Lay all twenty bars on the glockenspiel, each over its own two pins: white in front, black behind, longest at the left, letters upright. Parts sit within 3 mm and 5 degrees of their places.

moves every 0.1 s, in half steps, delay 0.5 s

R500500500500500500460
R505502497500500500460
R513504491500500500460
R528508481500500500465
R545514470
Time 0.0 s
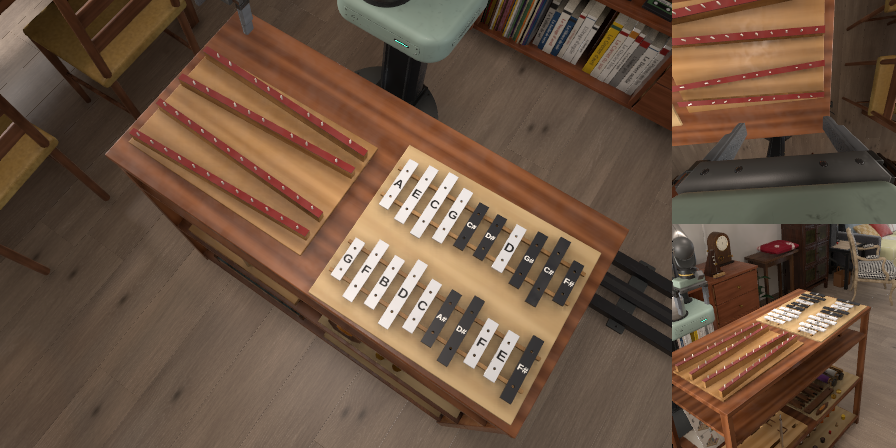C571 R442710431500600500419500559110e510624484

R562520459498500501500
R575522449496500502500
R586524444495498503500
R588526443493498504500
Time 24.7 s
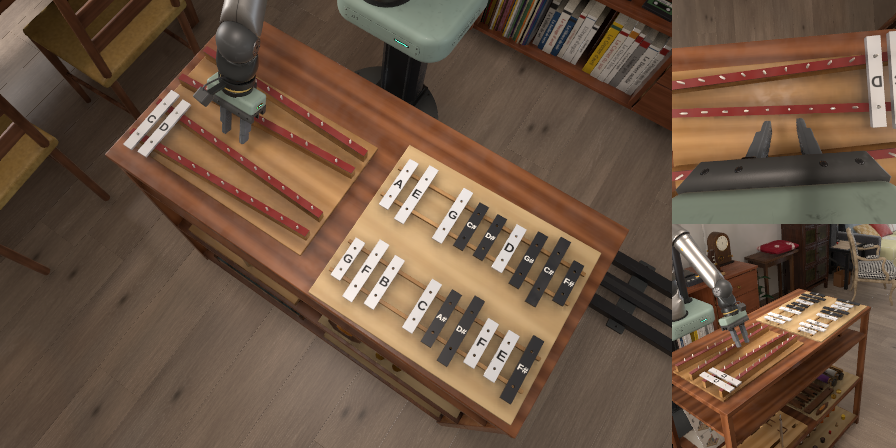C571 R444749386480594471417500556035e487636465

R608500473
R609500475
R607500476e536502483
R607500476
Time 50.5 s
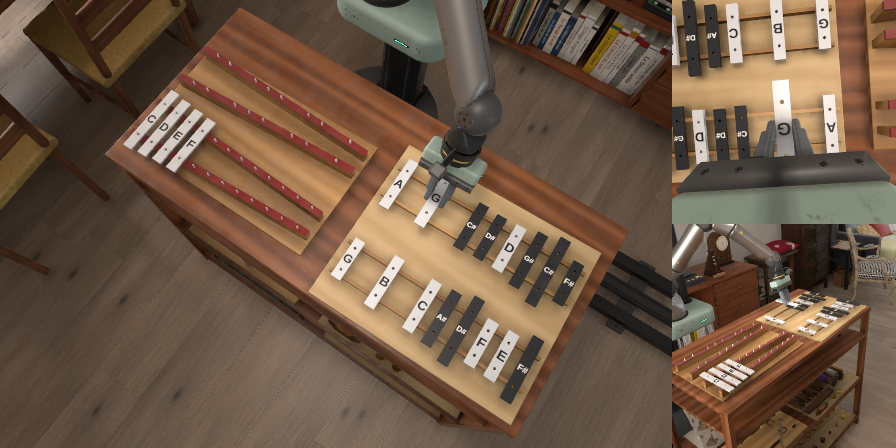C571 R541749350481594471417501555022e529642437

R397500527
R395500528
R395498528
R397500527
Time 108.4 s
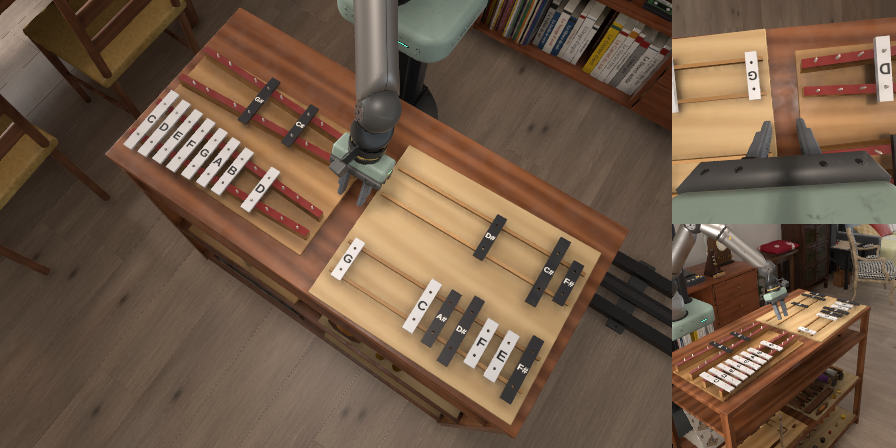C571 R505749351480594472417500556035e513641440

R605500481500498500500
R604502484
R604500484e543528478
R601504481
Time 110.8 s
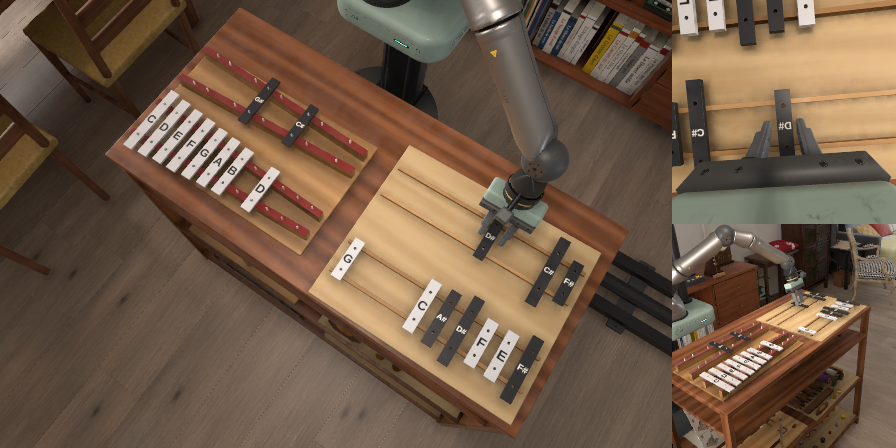C571 R574764334481594471417500556035e547664420

hold
hold
hold
hold
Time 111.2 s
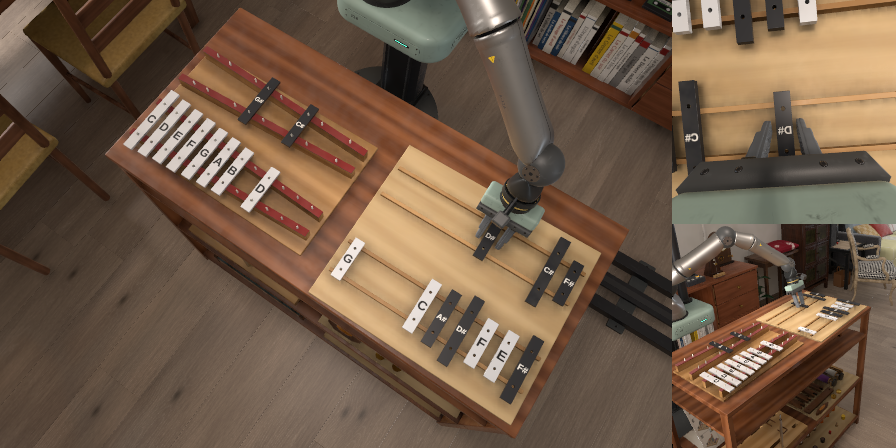C571 R573767333481594471417501556035e548666419

hold
R500490500
R500478500
R497458504
R489444508
R466436522
R446442535
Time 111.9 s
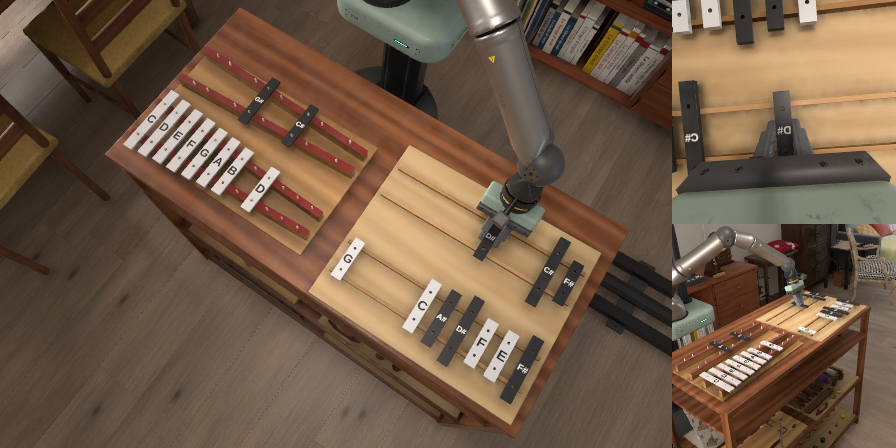C571 R573767333481594471417501556022e548666419

R427462545
R415484553
R412496555e452452541
R412498557e453458540
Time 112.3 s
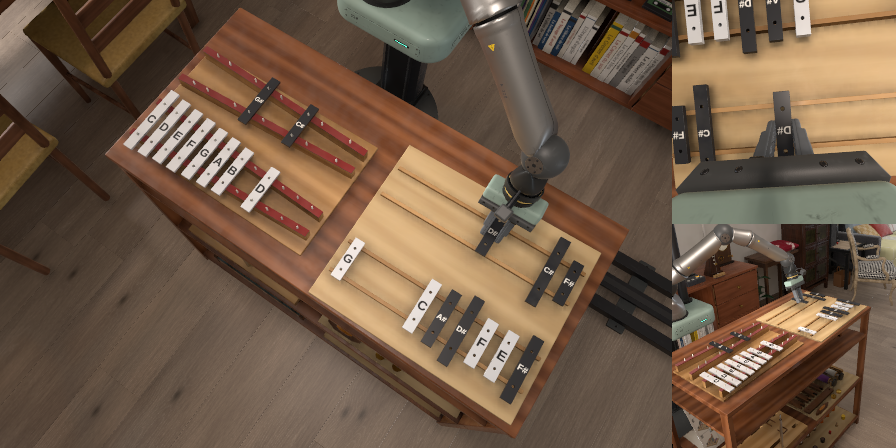C571 R572758334481594471417501556022e546661422

R412500557
R411500558
R410500556
R412500555501502502500
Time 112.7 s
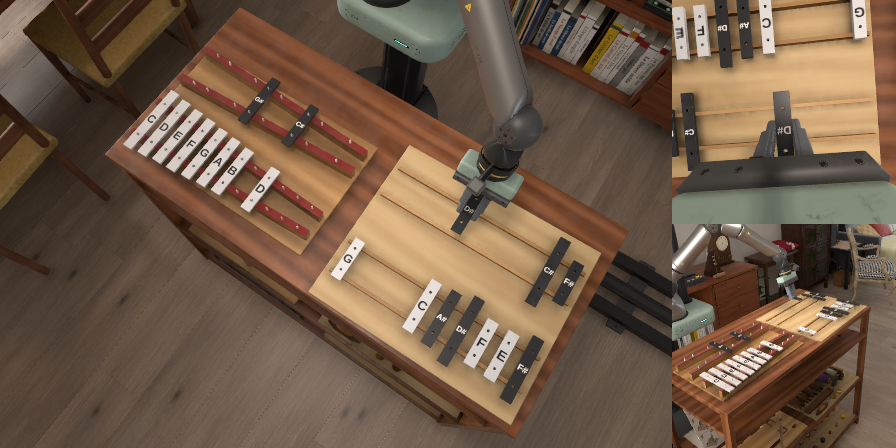C571 R557750344482594471417501556022e537648432

R412500555
R410500556
R410500556
R412498557
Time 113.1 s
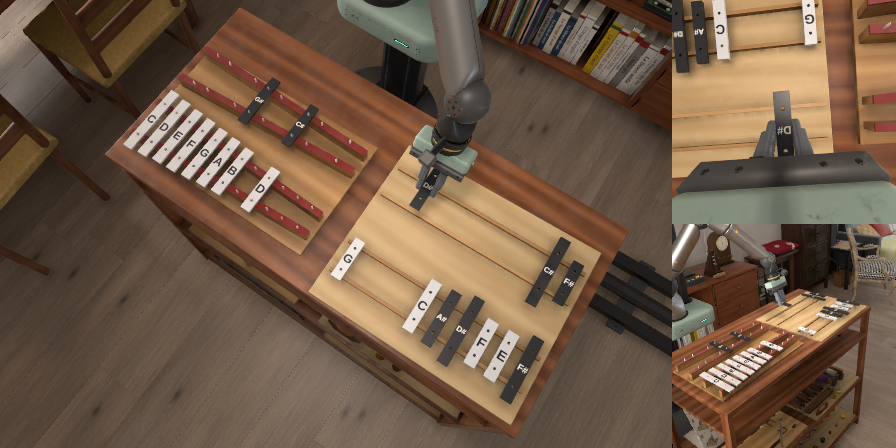C571 R537750356481594471417501556022e528639442

R412498557
R412500555
R413504554
R419506552
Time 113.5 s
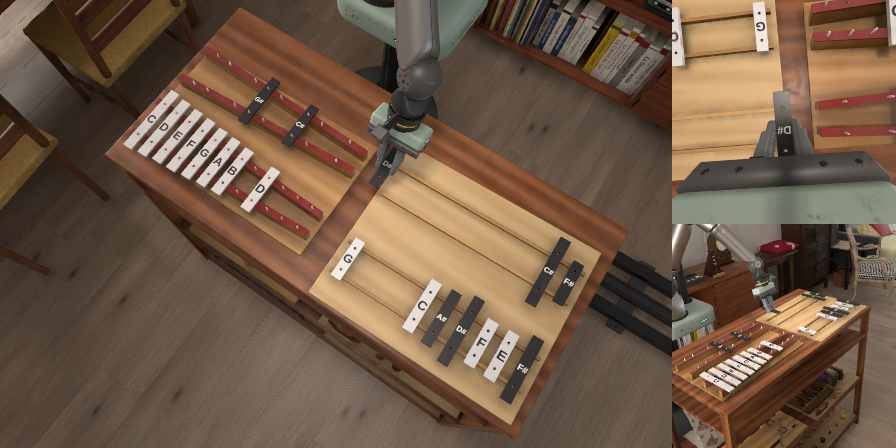C571 R517750369481594471417500556022e521633452

R435510543
R452514530
R473516517
R489514508
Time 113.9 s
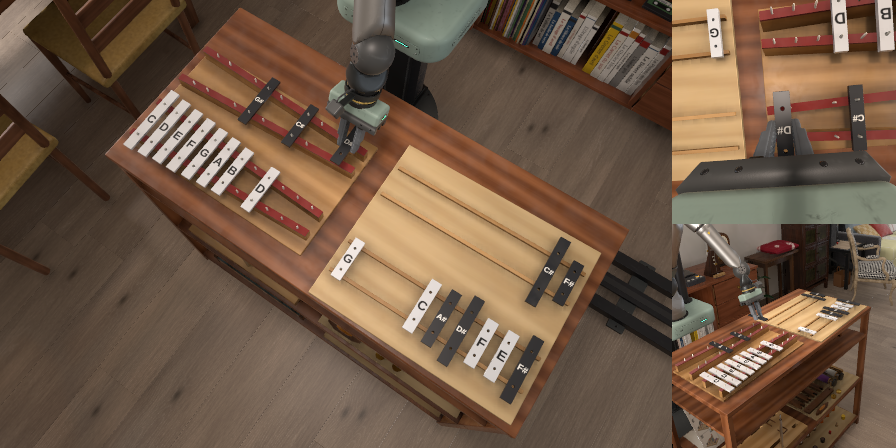C571 R498750381481594471417500556022e515629461

R496510502
R498508501
R500506500
hold
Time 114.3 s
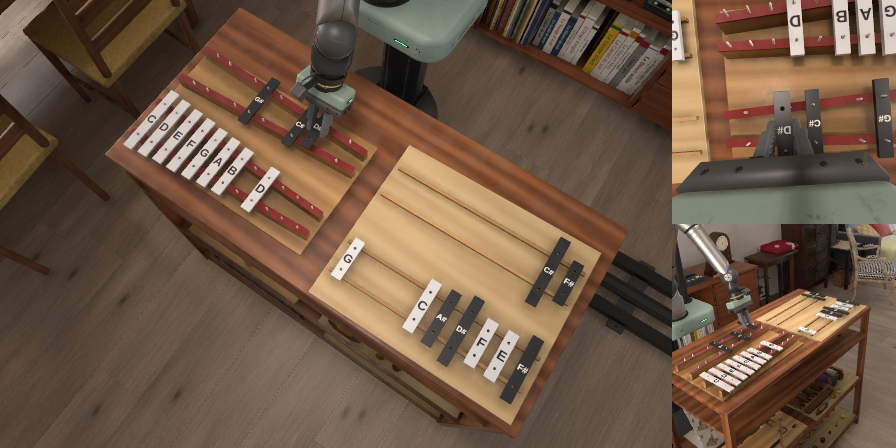C571 R483752391481594471417500556022e510629465

hold
R500500500
hold
hold
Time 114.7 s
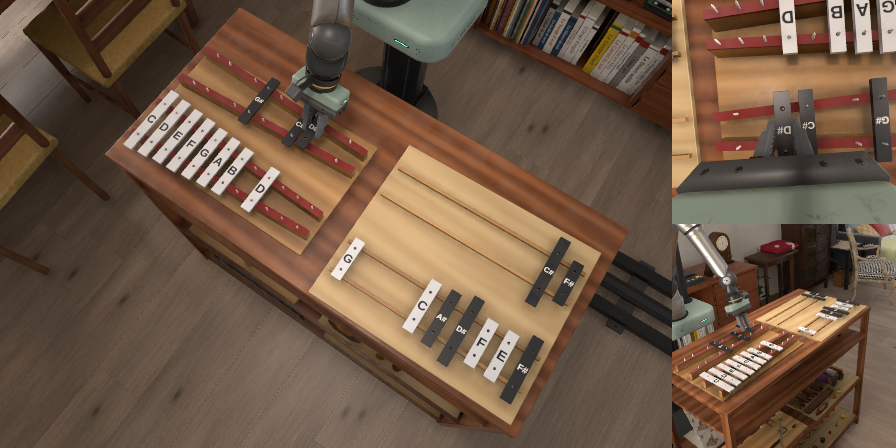C571 R482754392480594471417500556022e509629463

R500502500
R500506500
R500506500
R500506500
R500508500
R500510500
R500510500
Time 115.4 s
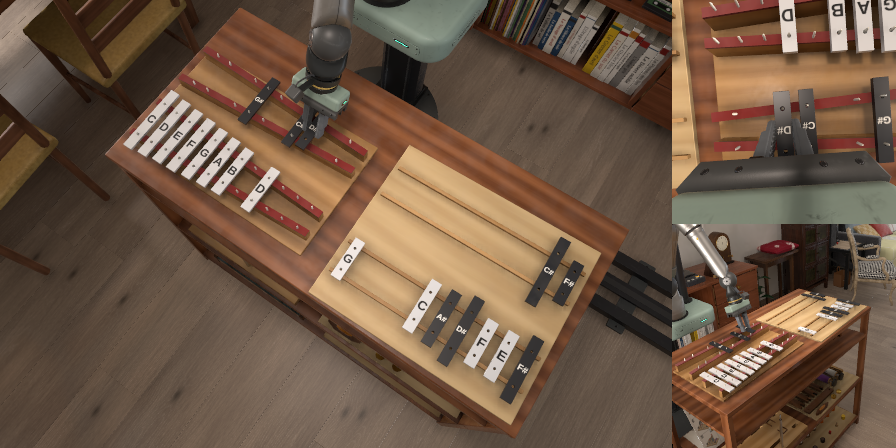C571 R482755392480594472417500556022e509629463

R500510500
R500510500
R500510500
R500508500
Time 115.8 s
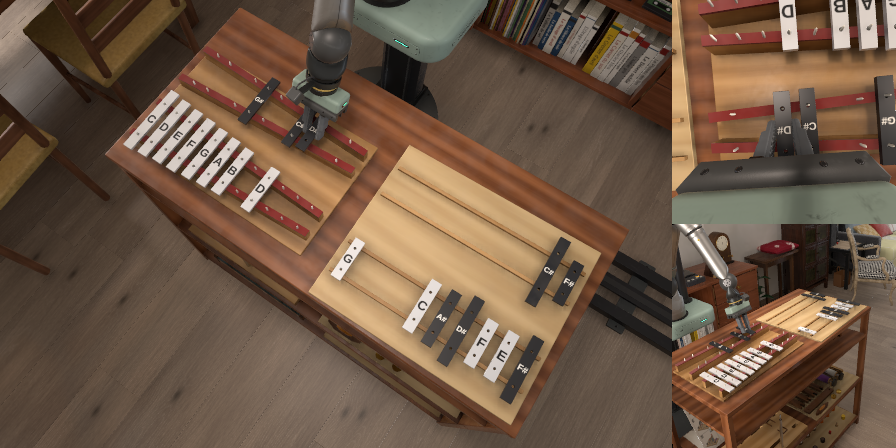C571 R482757392480594472417500556022e509630462

hold
hold
R500500500
hold
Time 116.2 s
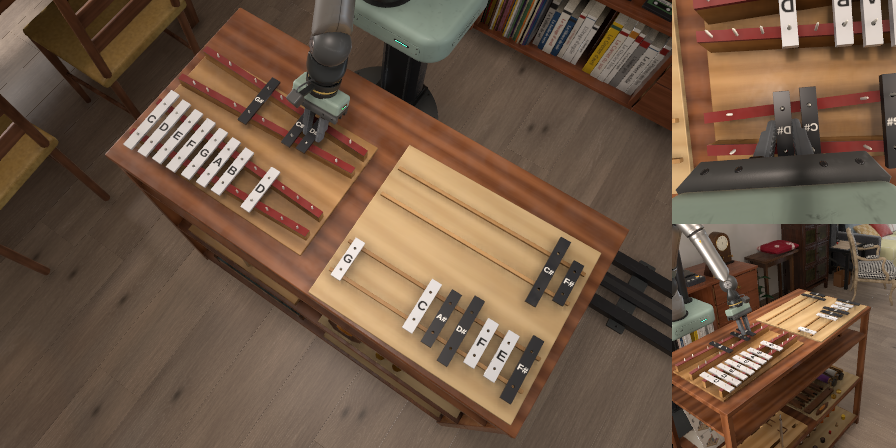C571 R482759392481594472417500556022e509631459

hold
hold
R500500500500500500510
R500500500500500500507
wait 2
R500496500
R500486500
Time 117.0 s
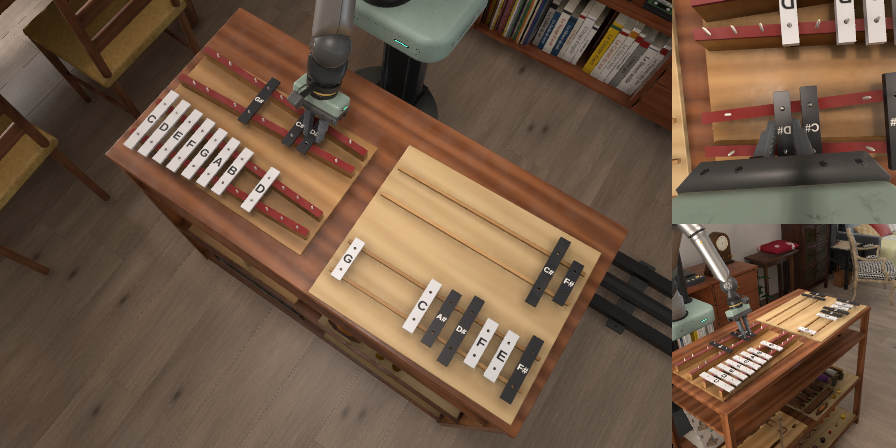C571 R482760392480594472417500556022e509631458

R502472495
R505458484
R512458462500500500506
R522468434
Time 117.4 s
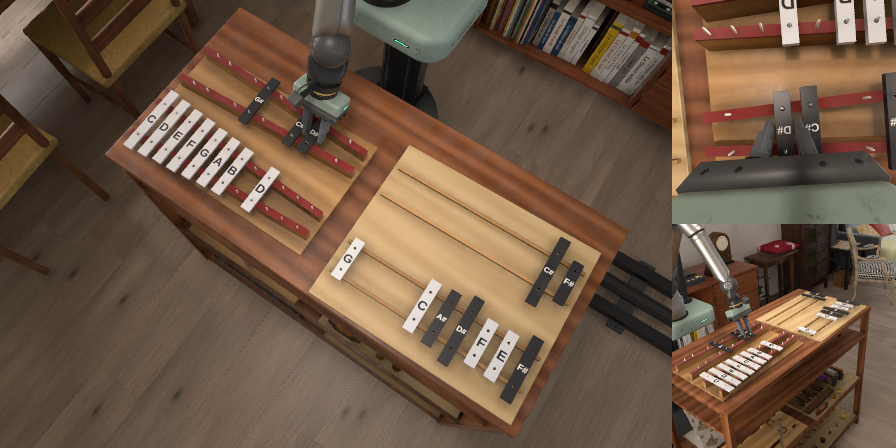C571 R482760392480594472417500556029e509631458

R529482413e490518460
R534492401e489528445
R534498396e495534435
R537500395500498500500e501538432
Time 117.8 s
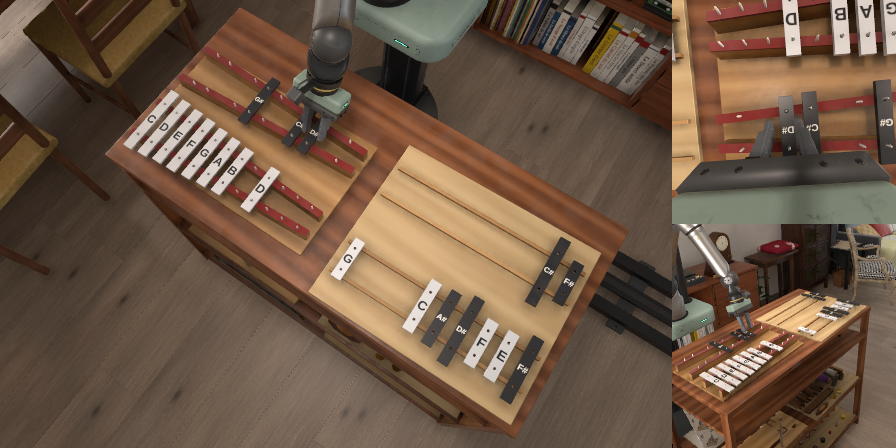C571 R482753389480594471417500557029e509630462

R534500396e502540431
R534500396
R534502396
R533506399
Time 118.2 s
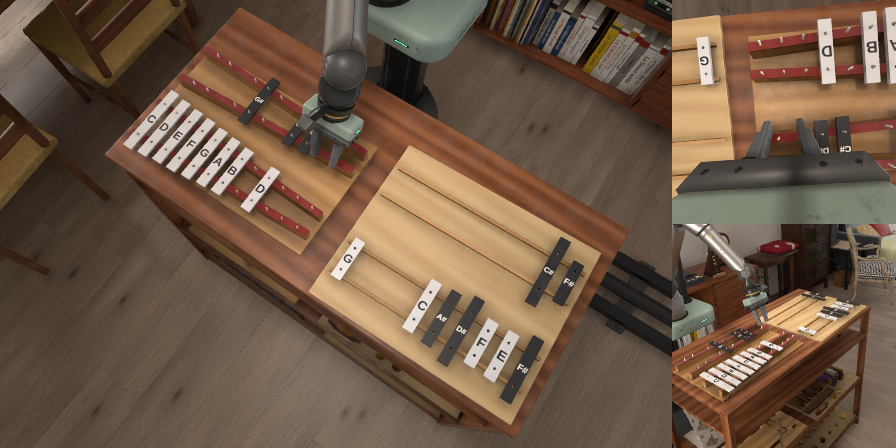C571 R489749370480594472418500557035e508633455

R527512409
R517522425
R508524451
R502520474
